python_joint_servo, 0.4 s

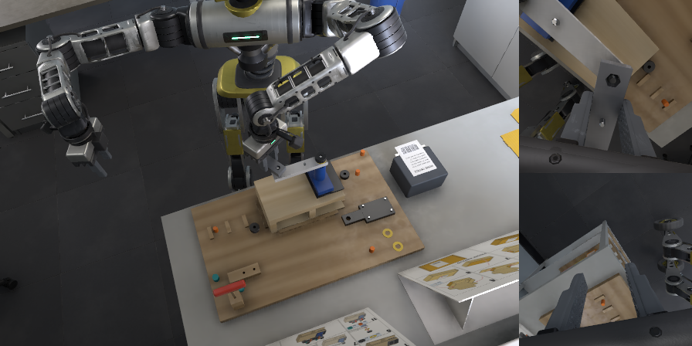R joints 104 67 -90 97 -83 103 120, 431 -366 303, 0 0 -100, -100 0 0, 44. L joints 121 20 -119 104 116 -68 122, 400 54 244, 0 0 -100, 76 -65 0, 29. Torso joints 440. Base. Camera 980 135 1109, -53 -10 -84, -3 99 -10
right.servo_j([1.824, 1.178, -1.573, 1.688, -1.444, 1.790, 2.091])
right.gripper.move(0.044)
left.servo_j([2.117, 0.341, -2.081, 1.824, 2.028, -1.179, 2.124])
left.gripper.move(0.029)
torso.move(0.440)
base.move(0.000, 0.000, 0.000)

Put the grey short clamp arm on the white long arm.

right.servo_j([1.822, 1.179, -1.573, 1.689, -1.445, 1.789, 2.091])
left.servo_j([2.113, 0.334, -2.085, 1.826, 2.018, -1.170, 2.134])
left.gripper.move(0.010)
